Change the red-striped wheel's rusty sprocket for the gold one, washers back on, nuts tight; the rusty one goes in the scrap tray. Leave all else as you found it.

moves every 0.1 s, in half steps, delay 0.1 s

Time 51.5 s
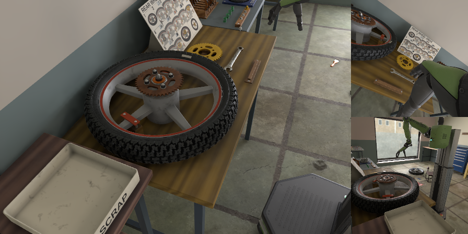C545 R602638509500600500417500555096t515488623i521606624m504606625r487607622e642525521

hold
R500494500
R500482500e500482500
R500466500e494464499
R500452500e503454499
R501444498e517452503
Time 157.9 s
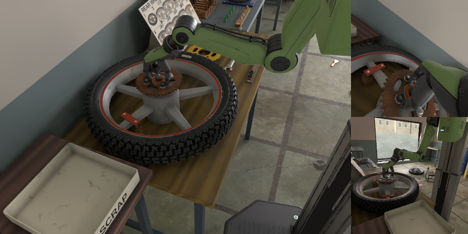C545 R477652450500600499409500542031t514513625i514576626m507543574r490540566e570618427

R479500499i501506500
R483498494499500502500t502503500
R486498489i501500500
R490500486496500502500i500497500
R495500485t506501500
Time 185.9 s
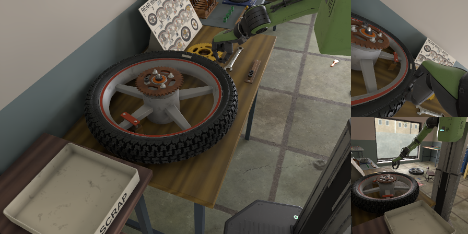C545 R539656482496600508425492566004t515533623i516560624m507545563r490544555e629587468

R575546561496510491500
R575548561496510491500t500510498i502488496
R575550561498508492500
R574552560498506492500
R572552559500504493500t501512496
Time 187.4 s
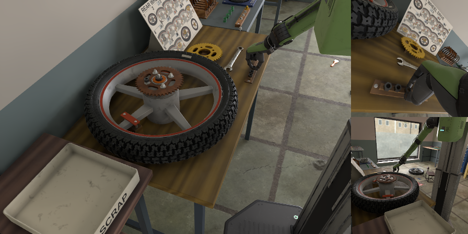C545 R579690513505600505431500572005t515532624i516559624m507544563r490544555e632586466

Rt500503499i501497499
R500500500t499500500i500501500
Rt499498500i500502500
Rt499497500i499503500
hold
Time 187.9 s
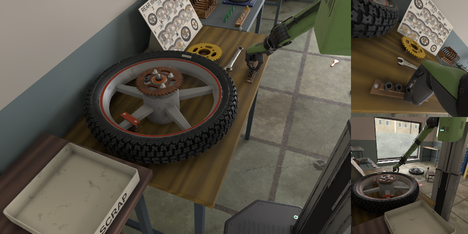C545 R579690513505600505431500572008t514530624i516561624m507544563r490544555e632586465

Rt500497500i500502500m500500501r500499501
Rt501498500i500503501m500500504r500498505
Ri500503501m500499504r500497506
Ri499503501m499499508r500497507
Rm499500505r500499505
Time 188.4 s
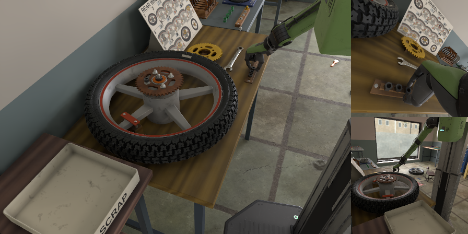C545 R579690513505600505431500572013t514527624i515565625m507544566r490541561e632586465

Ri500501500m500501504r500500504
Rm500500502
Rm500500502
Rm500500502r500500501
R500498500m500500502
R500490500502502497500t501505499i500495499m500500501r500500499
R498478499501504494500t501500500i499500500m500500501r500500501
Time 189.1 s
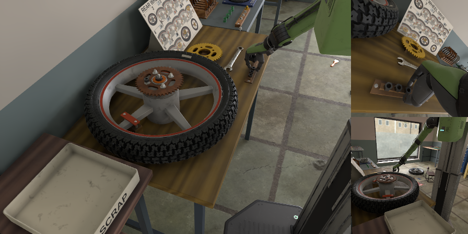C545 R579690513505600505431500572014t514527624i515567625m506544573r490540566e632586465

R491468495501504494500t501505499i500495499r500500499
R486464489503504492500t500498501i500502501r500500501
R473458476503504492500
R458454465504504493500
R445448456504504498500
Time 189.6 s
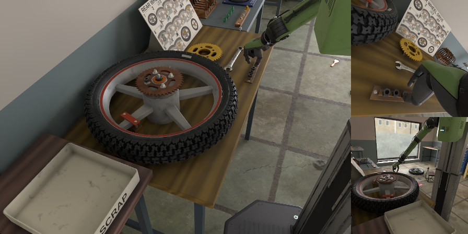C545 R576682511512599507434503575011t515528624i515566626m506543574r490540566e633579470

R438444452504502500500
R432444451505500503500
R427444450505500503500
R424444451506500506500
R422446452505500508500
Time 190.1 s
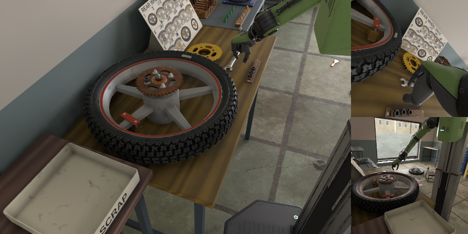C545 R557666498511599512435499576013t515527625i515567626m506543574r490540566e630579473

R421448453503498507500
R419450452503498507500
R416454453501496506500
R413458454499496506500
R411460454497496505500
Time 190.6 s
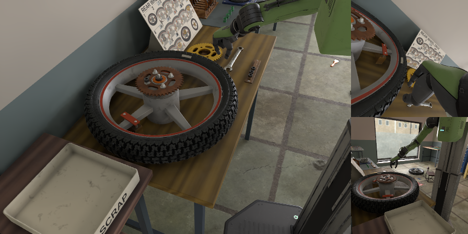C545 R537653487506599514434493575013t515527625i515567626m506543574r490540566e624592466

R411462454495496504500
R409464453493494503500
R406468454491492504500
R405472456489492503500
R405476456487492502500
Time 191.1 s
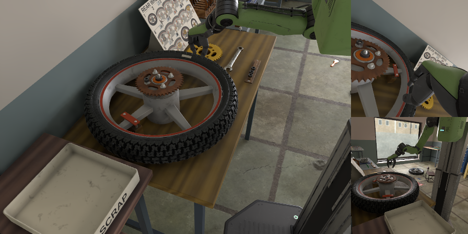C545 R510643474502600508430495572013t515527625i515567626m506543574r490540566e597612449

R407480457486492503500
R411486457488492504500
R416490460488490504500
R423496462488490504500
R429504466490492505500
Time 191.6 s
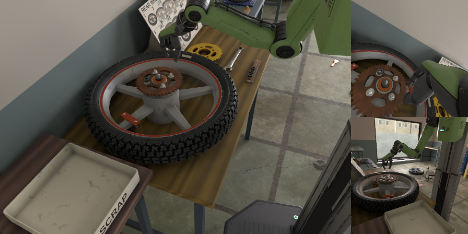C545 R488639463499600498425501567013t515527625i515567626m506543574r490540566e576616440

R437512468491492506500
R449522473494494506500
R459528479496494507500
R472528485499494506500
R485522491499496506500
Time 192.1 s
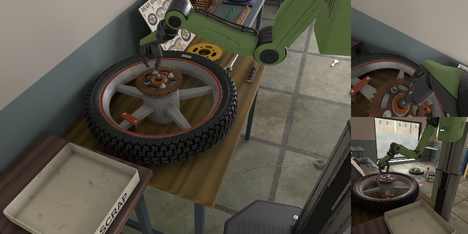C545 R473643456495599490421502561013t515527625i515567626m506543574r490540566e564615432

R494512494
hold
hold
R500500500
R498502499
R494510491499500502500
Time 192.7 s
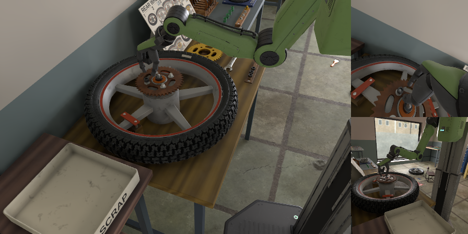C545 R470646454493599490420500560013t515527625i515567626m506543574r490540566e564615431

R489516484495500504500
R491522485
R493522489498500503500
R497518493
R499512497
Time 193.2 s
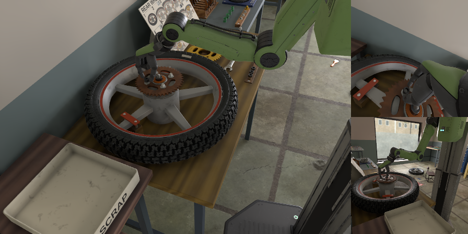C545 R468651451490599487420500560013t515527625i515567626m506543574r490540566e564616428

R500506500500500500500
hold
hold
Rt500506500i500493500
R500500500
Rt500506500i500493500
